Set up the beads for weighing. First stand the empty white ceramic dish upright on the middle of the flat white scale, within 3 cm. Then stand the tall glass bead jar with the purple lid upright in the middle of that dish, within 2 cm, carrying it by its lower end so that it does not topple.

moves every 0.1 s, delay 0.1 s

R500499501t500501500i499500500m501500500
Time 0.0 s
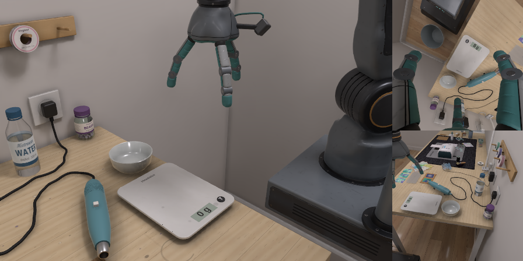C528 R508561410500600500432500427142t500418647i571541647m429541647e583475419

R495502504t500505500i496498500m504498500
R488507508
R476515514t500504500i496498500m504498500
R465521520t500503500i497498500m503498500
R456526524t500504501i493496502m507496502
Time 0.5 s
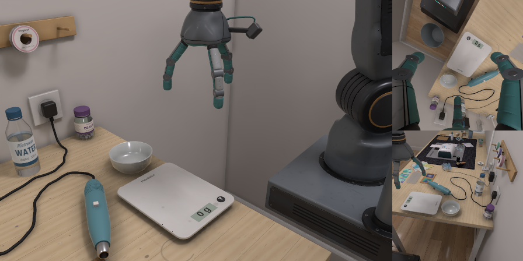C528 R500566414500600500432500427133t500425647i565537647m436537647e576476419

R452530527t500518503i476486503m524486503
R451532528t500506502i491495502m509495502
R451533528t500517501i478487500m522487500
R451535528t500490497i514508497m486508497
R452536528
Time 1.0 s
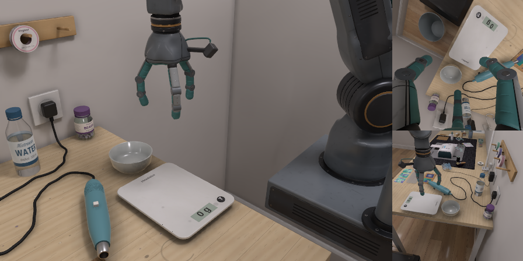C528 R482578424501600500432500427096t500439649i546527650m454527650e554483422

R454539527
R456541525
R460544523
R465546520
R474543515
